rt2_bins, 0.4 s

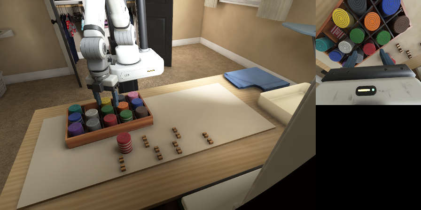R 506 -189 155, 0 1 -100, 56 83 1, 68. Base. Camera 1115 -190 559, -76 27 -59, 36 93 -2

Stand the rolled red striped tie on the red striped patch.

0 202 140 124 128 128 128 98 128 128 128
